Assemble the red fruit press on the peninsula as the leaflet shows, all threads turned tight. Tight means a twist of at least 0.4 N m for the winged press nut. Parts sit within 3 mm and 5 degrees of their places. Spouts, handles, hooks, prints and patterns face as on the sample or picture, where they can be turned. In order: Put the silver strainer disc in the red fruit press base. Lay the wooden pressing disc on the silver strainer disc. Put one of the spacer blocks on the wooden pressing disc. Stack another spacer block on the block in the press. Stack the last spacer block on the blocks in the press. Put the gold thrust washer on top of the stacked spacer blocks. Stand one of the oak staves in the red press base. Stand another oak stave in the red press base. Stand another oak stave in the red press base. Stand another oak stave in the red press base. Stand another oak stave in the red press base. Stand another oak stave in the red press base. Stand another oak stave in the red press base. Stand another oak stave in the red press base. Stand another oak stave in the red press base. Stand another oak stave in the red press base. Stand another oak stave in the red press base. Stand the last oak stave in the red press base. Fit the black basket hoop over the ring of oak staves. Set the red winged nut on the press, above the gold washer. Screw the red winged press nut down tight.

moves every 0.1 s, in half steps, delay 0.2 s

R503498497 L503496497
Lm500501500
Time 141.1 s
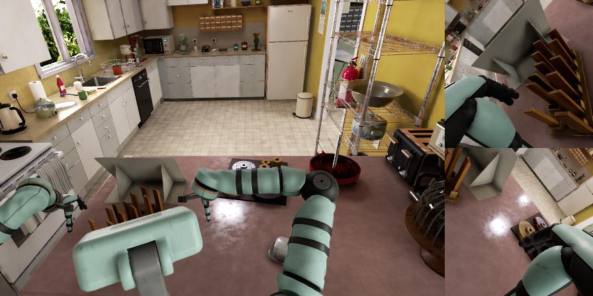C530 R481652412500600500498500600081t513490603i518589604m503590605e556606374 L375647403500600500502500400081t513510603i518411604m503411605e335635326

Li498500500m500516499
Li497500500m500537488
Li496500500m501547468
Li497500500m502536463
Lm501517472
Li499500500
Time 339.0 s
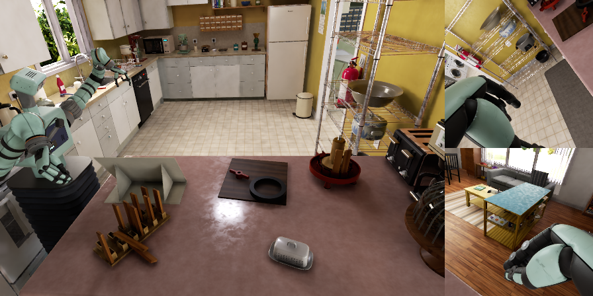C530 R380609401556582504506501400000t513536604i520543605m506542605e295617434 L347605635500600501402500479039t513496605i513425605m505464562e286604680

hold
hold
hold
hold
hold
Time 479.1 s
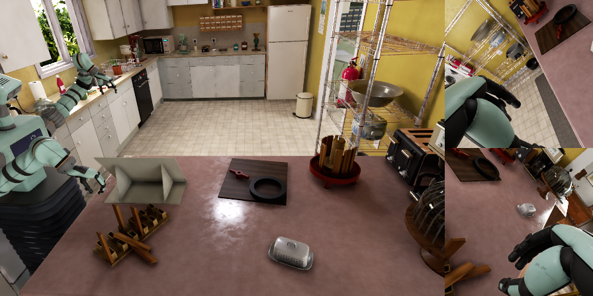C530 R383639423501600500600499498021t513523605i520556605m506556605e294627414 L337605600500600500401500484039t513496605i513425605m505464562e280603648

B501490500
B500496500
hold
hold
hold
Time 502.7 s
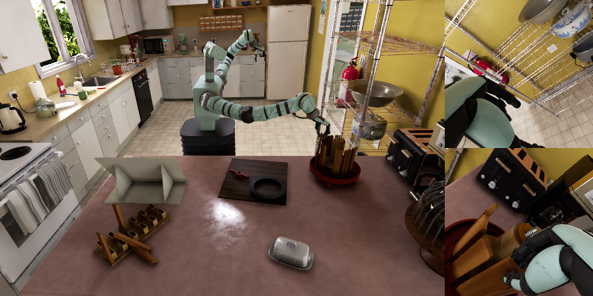C530 R619658543499600500595501467006t513531604i520549605m506548605e527634564 L568605759500600500402500480039t513496605i513425605m505464562e509604804

R504502496500496497500
R512506492500490494500t501515494i499495498
R507512493
R501518499500498497500t501514495m498491496
R499524501
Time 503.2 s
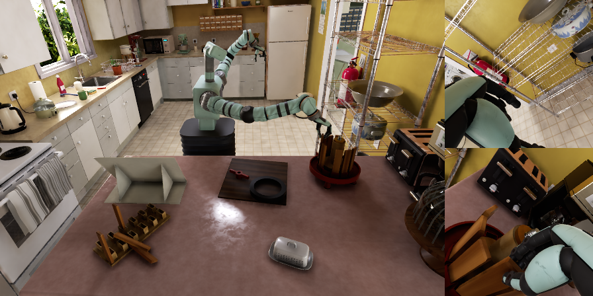C530 R621659542502600500596498472006t513531604i521549605m506548605e528635565 L568605759500600500402500480039t513496605i513425605m505464562e509604804

R496528501
R496530501t501515494m500492496
R496528501
R497518500
hold
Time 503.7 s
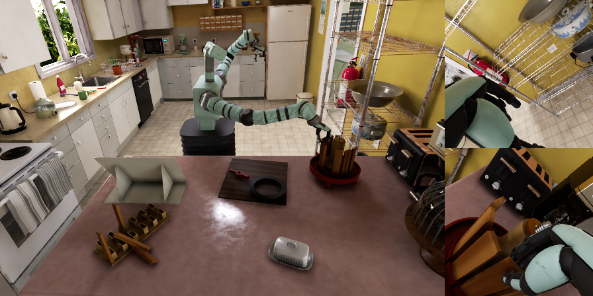C530 R621667542503600500596498472006t513531604i521550605m505548605e527639564 L568605759500600500402500480039t513496605i513425605m505464562e509604804

hold
R497502503t501512496i499495498m500493497
R497500500t500504499i500498500m500498499
R497500500t500499500i500501500m500501500
Rt500499500i500502500m500501500
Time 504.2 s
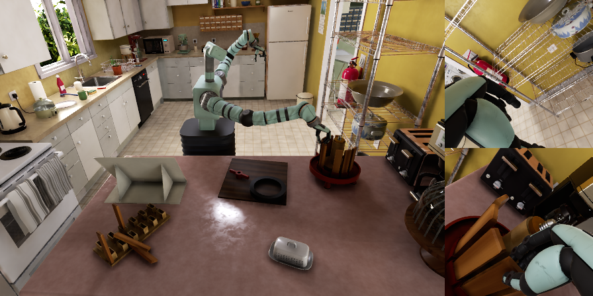C530 R621667542503600500596498472006t513530604i521550605m505548605e527639564 L568605759500600500402500480039t513496605i513425605m505464562e509604804

Rt500498500i500502500m500502500
Rt500498500i500503500m500502500
Rt500494500i500505500m500506500
hold
Ri499503500
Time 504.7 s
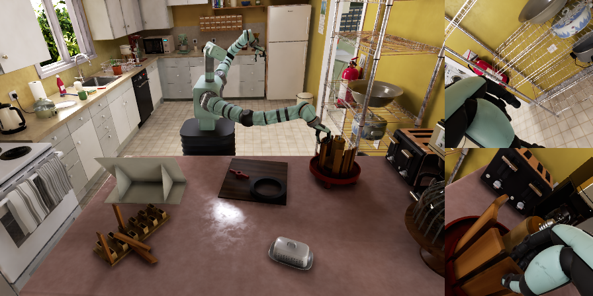C530 R621667542502600500596498472014t513527604i521553605m505552605e527639564 L568605759500600500402500480039t513496605i513425605m505464562e509604804

R496500498
hold
hold
hold
R497480503
